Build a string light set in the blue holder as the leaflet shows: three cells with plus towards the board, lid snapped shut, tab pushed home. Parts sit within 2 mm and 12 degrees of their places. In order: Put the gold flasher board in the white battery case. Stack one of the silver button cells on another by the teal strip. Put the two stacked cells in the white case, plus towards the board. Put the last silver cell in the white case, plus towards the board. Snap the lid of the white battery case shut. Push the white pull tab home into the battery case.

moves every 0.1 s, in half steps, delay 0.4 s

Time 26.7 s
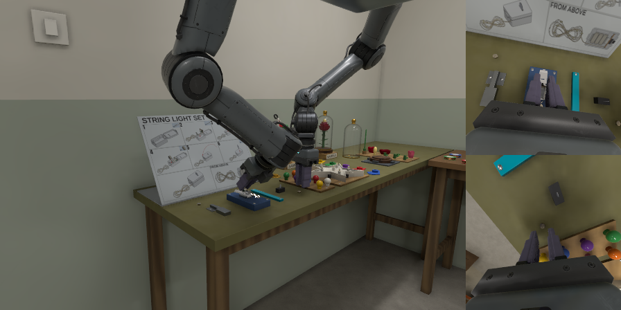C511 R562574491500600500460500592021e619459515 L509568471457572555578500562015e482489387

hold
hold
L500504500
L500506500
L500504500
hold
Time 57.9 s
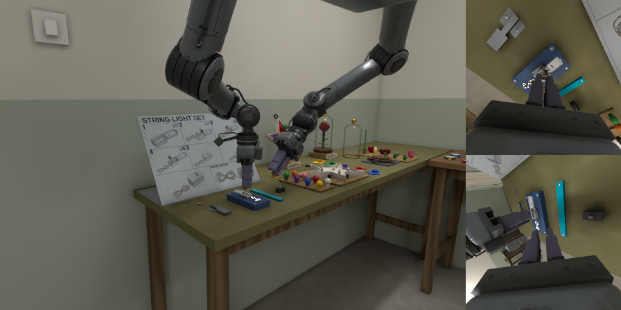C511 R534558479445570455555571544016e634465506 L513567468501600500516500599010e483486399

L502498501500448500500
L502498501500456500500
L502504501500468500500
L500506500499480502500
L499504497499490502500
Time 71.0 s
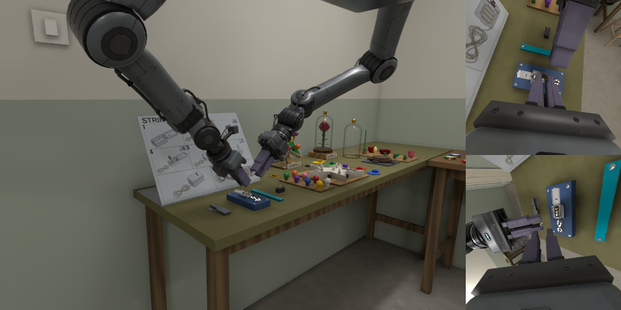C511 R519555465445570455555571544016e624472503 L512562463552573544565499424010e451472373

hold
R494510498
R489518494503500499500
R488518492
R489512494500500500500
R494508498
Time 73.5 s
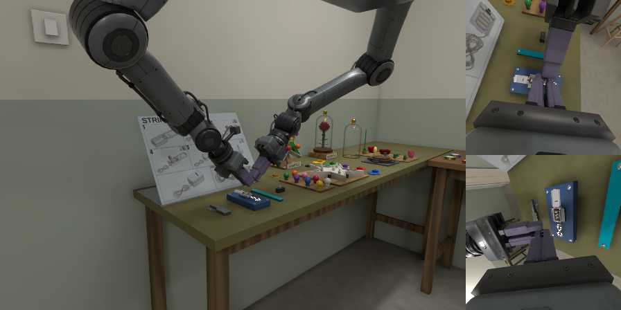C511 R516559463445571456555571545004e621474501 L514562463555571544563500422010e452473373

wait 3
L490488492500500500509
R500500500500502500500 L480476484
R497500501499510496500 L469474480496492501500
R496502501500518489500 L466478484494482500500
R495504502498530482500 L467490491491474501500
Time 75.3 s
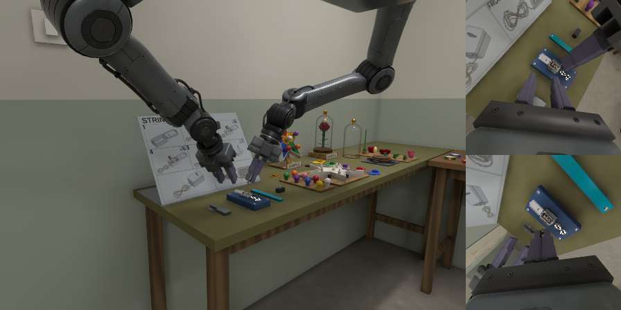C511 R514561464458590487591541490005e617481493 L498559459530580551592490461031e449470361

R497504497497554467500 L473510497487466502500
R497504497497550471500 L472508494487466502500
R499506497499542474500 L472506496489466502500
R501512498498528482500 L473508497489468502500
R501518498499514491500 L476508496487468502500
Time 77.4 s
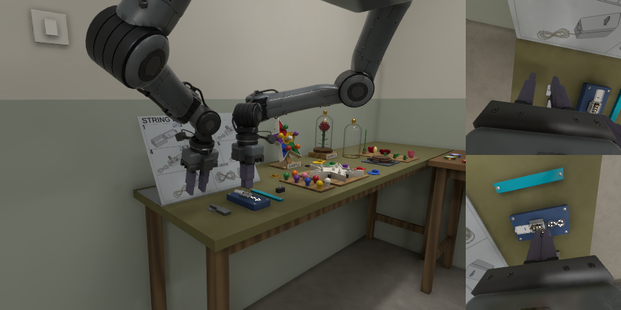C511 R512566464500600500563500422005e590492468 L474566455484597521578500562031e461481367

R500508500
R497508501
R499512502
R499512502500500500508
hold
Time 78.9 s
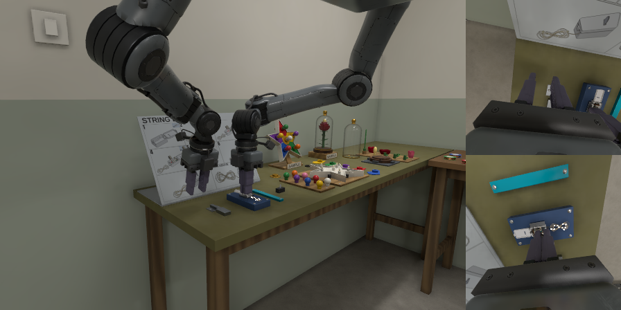C511 R512571465500600500563500422005e590491471 L474566455484597521578500562031e461481367

R500502500
hold
R500500500
hold
hold
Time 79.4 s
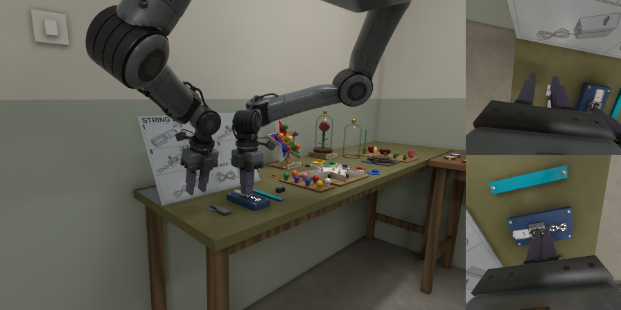C511 R512571464500600500563500422005e590491471 L474566455484597521578500562031e461481367

hold
hold
hold
R499500497500500500510
R501500498500500500505
R500500500
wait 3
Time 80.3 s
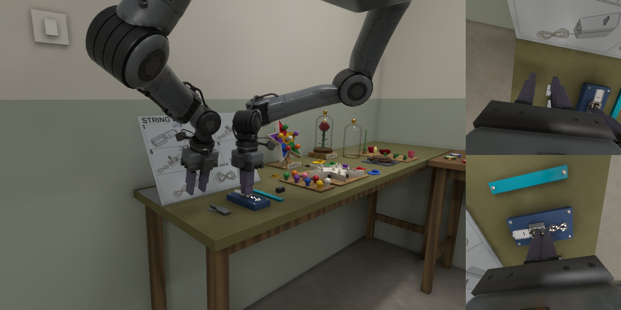C511 R512571464500600500563500422005e590491471 L474566455484597521578500562031e461481367

hold
hold
R500496500
R500492500500500500497
hold
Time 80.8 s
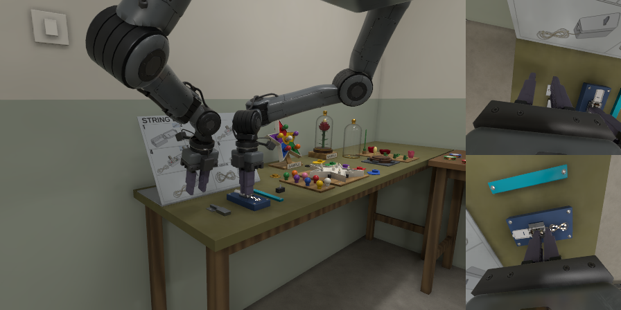C511 R512571464500600500563500422010e590491471 L474566455484597521578500562031e461481367

hold
hold
hold
R499500502500500500497
hold
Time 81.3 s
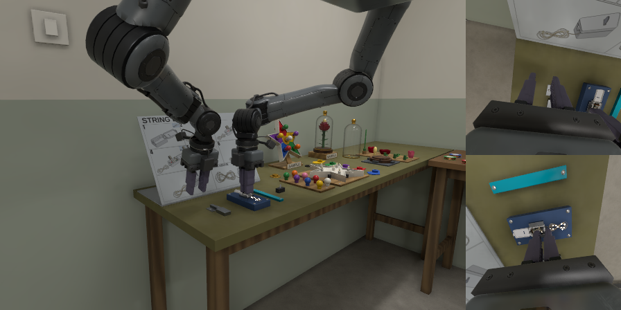C511 R512570464500600500563500422010e590491470 L474566455484597521578500562031e461481367

R500500500
R500500500500500500507
hold
hold
hold
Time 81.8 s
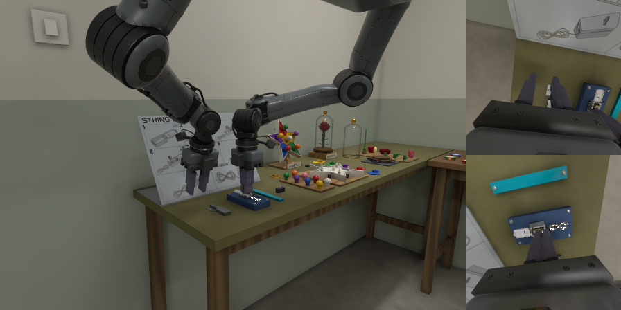C511 R512570464500600500563500422004e590491470 L474566455484597521578500562031e461481367

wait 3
R500502500
R500504500
R500506500
hold
R502504501
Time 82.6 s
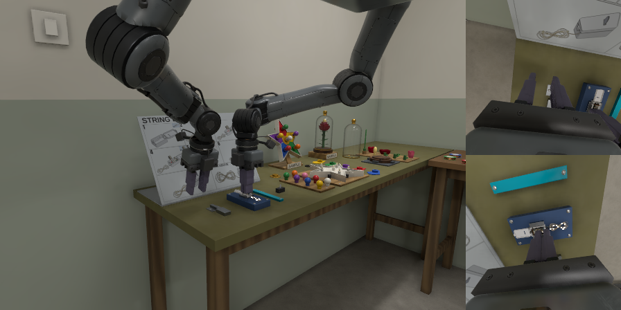C511 R512570464500600500563500422005e590491470 L474566455484597521578500562031e461481367

hold
hold
hold
hold
R501500498500500500510
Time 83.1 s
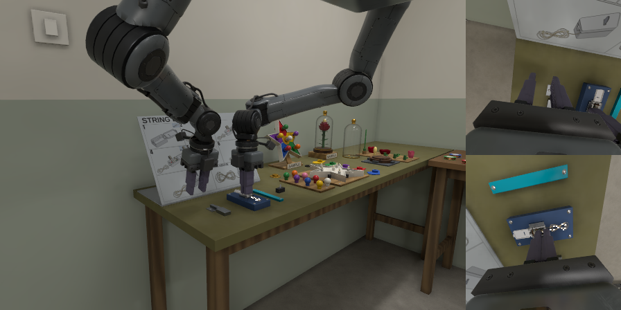C511 R512571464500600500563500422005e590491471 L474566455484597521578500562031e461481367

R501500498500500500505
hold
R500500500
hold
hold
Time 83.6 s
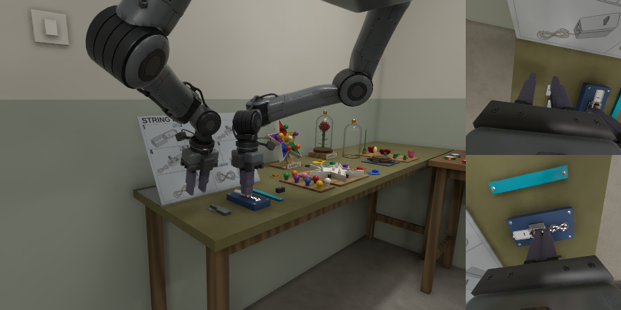C511 R512571464500600500563500422005e590491471 L474566455484597521578500562031e461481367

hold
R501492496
R505488493
R505494491
R506504494
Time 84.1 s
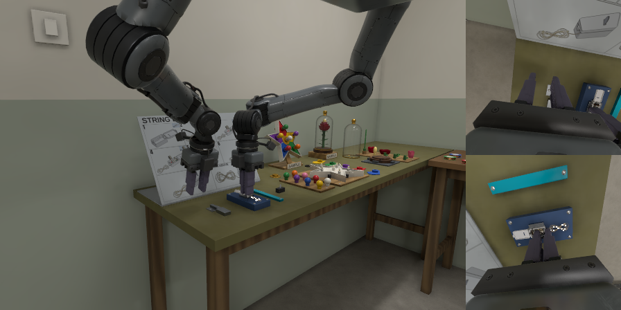C511 R512571464500600500563500422009e590491471 L474566455484597521578500562031e461481367

R505510498
R503512499
R500508500
hold
hold
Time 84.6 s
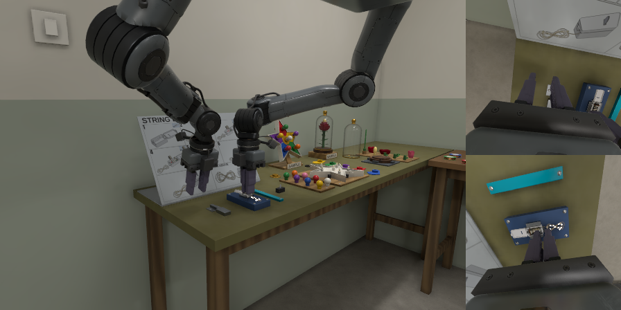C511 R514571463500600500563500422009e592492470 L474566455484597521578500562031e461481367

R501506498
R503506499
R503506497
hold
R506506496
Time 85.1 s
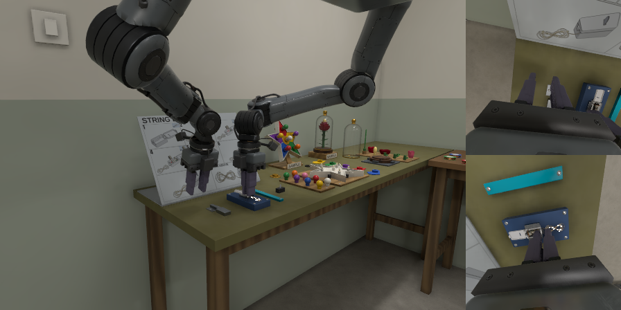C511 R514572463500600500563500422009e591491470 L474566455484597521578500562031e461480367

hold
R506506496
hold
hold
R501502496
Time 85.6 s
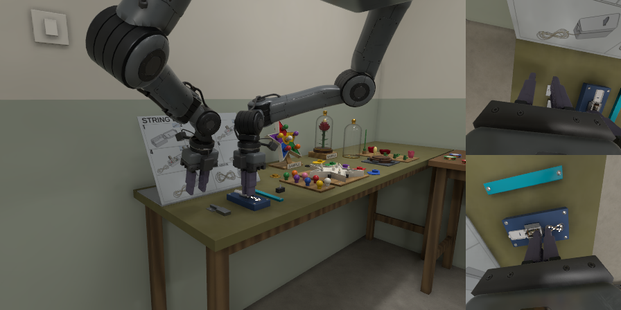C511 R514572463500600501563501422009e592492470 L474566456484597521578500562031e461481367

R499496497498500499517
R499482497500498500500
R501470503502492501500
R509478512504474499500
R515490518507456498500
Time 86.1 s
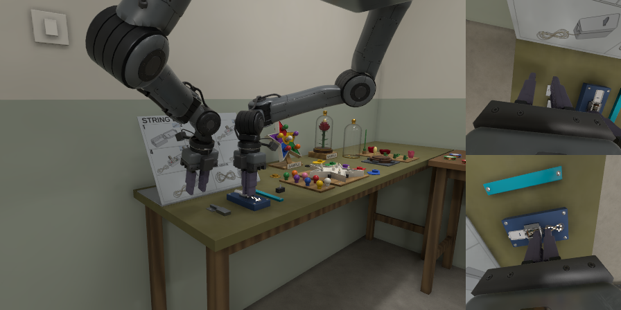C511 R514571462500600501563501422009e592492470 L474566456484597521578500562031e461481367

R517496523511446498500
R519498524511440498500
R521498524511438500500
R520498526511438500500 L500498500
R521498524511436498500 L502486501
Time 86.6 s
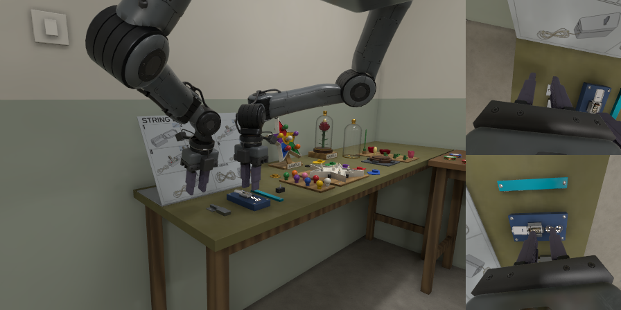C511 R515567464500600504577503436026e593491471 L474566455484597521578500562031e461481367

R517496523511436500500 L505476504
R517496523510438501500 L524482521
R519498524510438501500 L547494540
R519498524510438501500 L564504552
R517498523509438503500 L569508556
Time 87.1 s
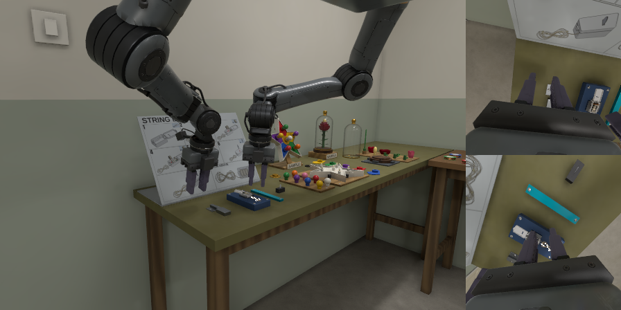C511 R521566471496599514599506490026e596486486 L474565455484597521578499562031e461481367

R516498521509438505500 L570508559
R518498521508436507500 L571508557
R517498519506436508500 L562508552500498500500
R517498519506438508500 L552508544
R515498518506438508500 L533514527
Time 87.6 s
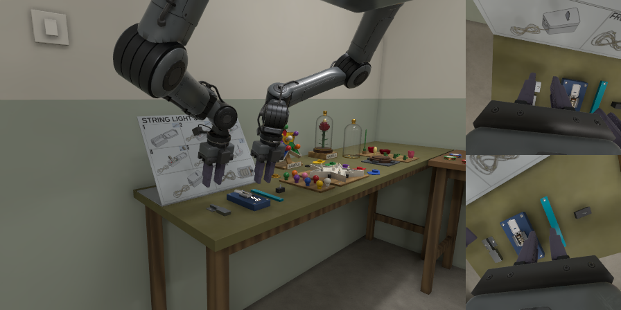C511 R526565477484597518587505549026e602475502 L487564466484597521578500562031e468485378

R516498516503436510500 L515518512
R516498514502436511500 L503514503
R517500517502436511500 L502504501
R519500517502436511500
R520498516500436513500
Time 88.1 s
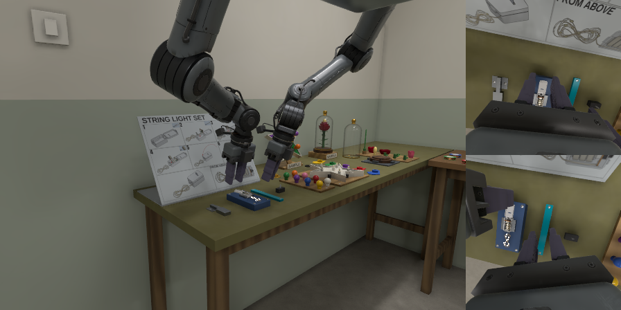C511 R531565483469594510544505590026e609461515 L502566479484597520578500563031e477486392

R521498514500438513500
R520500516500438511500
R519500513501442509500
R517500512501450509500
R512510508500466506500
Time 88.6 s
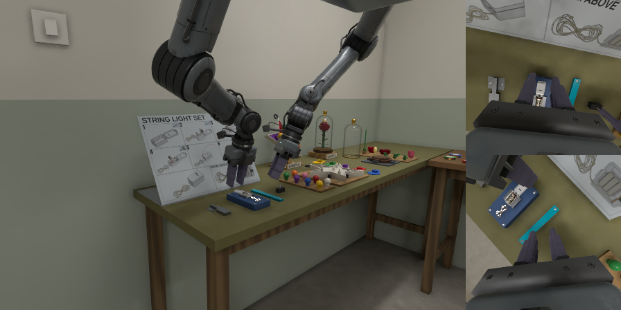C511 R536565487459590489484505599026e616451520 L503568479484597520578500563031e478486393

R508518503501482504500
hold
R500504500
hold
hold
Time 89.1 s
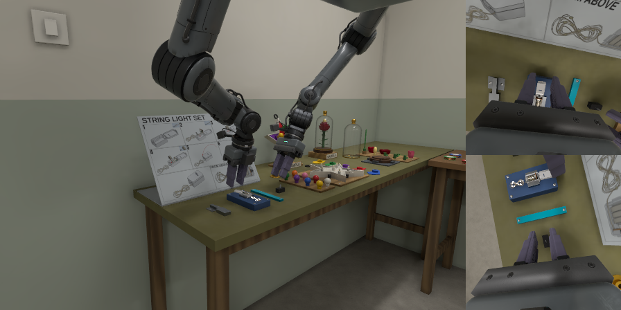C511 R541566490461587469438500579026e614447523 L503568479484597521578500563031e478486393

R502512501501500498497 L500504500496500499497
R503524503499500497496 L500508500493500495500
R501526503 L497510501492500493500
R499520502 L498510499490500492496
R500510500502500501497 L500510500490500492500e522504510
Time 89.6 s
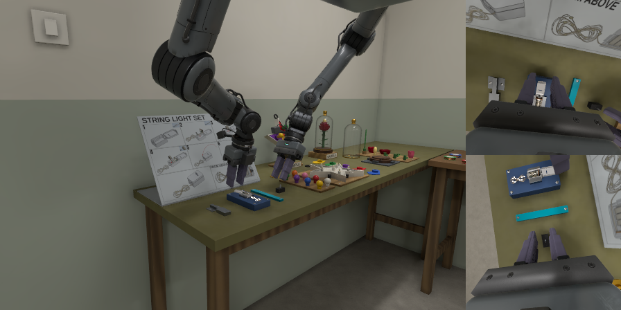C511 R541567490461587469437500578026e613447522 L503568479484597520578500563031e478486393

L500512500492500493500e518504510
R502502501500500500497e495496502 L500516500e507500509
L497514501
R498498499500500500497 L499508502
hold
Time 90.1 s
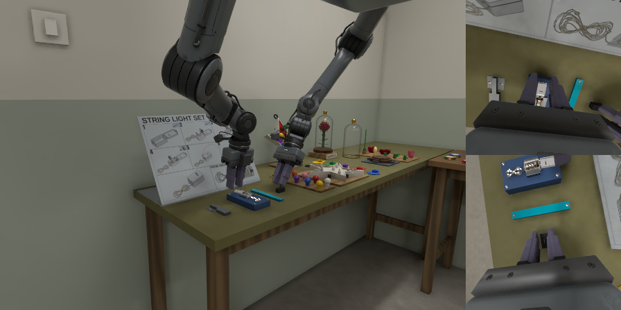C511 R541572491462587468437500578019e611450521 L503571479490599513578500563027e482487396

hold
R499500502500500500497 L500500500500500500497
hold
R500500500500500500497
L500500500500500500496
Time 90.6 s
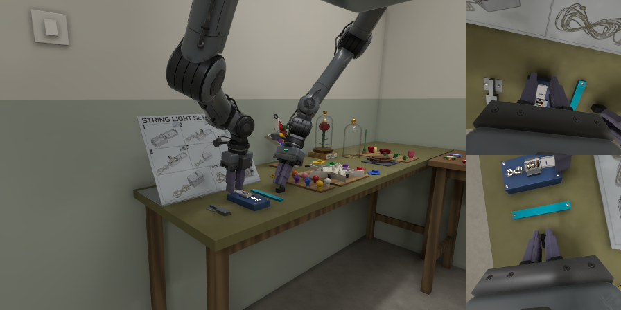C511 R541572491462587468437501578013e611450521 L503574479491599511578500563027e483487397

R500500500500500500497
L500500500500500500497
hold
L500500500500500500497
hold
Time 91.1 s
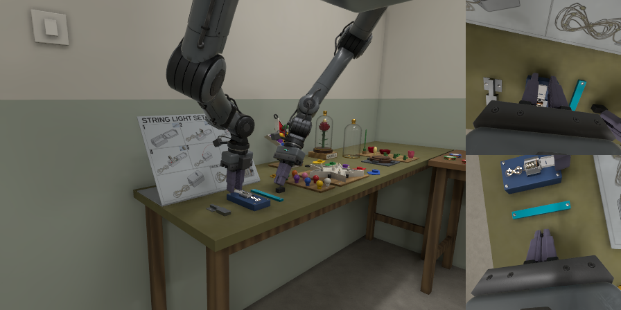C511 R541572491462587468437501578005e611450521 L503574479491599511578500563023e483487397

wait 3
R500490500 L500496500506500506500
R500480500 L499492502516500514500
R500468500 L499490502523500519500
R495464496 L500488500527500520500
R481470487 L502488501528500523500
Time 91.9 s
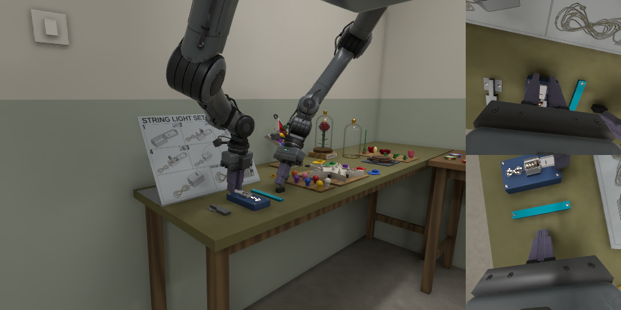C511 R541572491462587468437501578000e611450521 L503573479491599511578500563019e483487397

R466480475 L503488499528500523500
R456488468 L504488499528500523500
R456494469 L505488498528500523500
R464496475 L506488496528500523500
R474498482 L504490495528500523500
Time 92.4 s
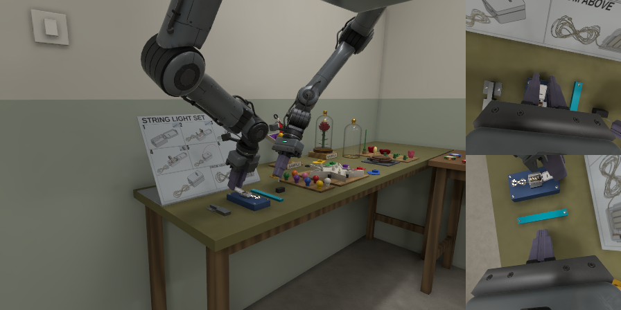C511 R538564489462587469437500578000e613445523 L503570479472590533578501563018e473483394

R486500491 L504490495528500523500
L505490493528500523500
L505494493523500519500
L503496497516500514500e541504527
L503498497514500514500e547528498
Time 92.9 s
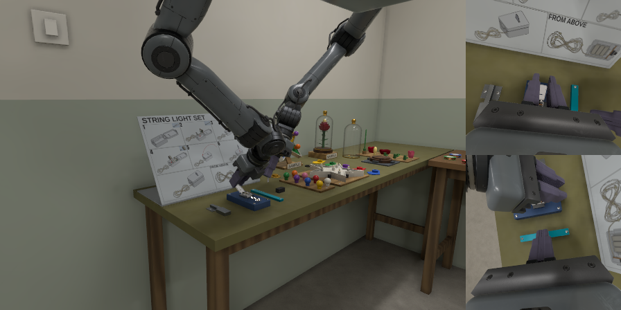C511 R529563482462587468437501578000e605447522 L504567478455570556578500563018e468474407

L505494493509500510500e541534485
L511490487502500501500e511516487
L512490485494500494500
L515494482490500492500
L517498481488500492496
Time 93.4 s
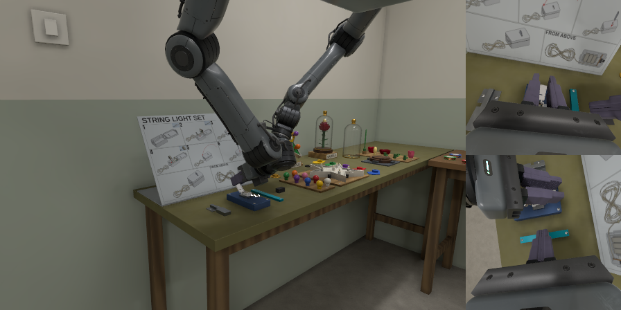C511 R528563482462587468437501578000e604448522 L504565477446551567578500563019e479474418

L517500481488500492509
L515504482491500490500
L511506487492500493500
L507506492493500495500
L506504496
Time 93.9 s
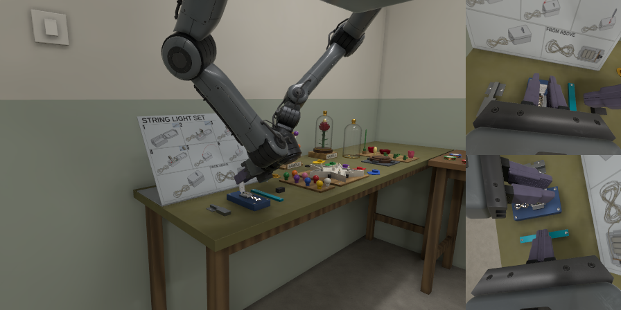C511 R528563482462587468437500578000e604448522 L507563473448557563578500563019e478475415

hold
L500500500
hold
hold
hold
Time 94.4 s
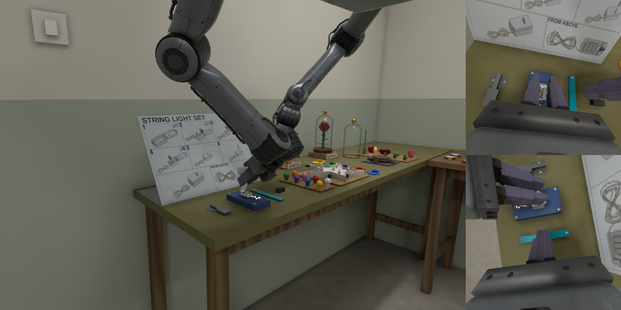C511 R528563482462587468437501578000e605448522 L510564471451563560578500563019e475476411

L499500502500500500510
L499500502500500500507
L500500500
hold
hold
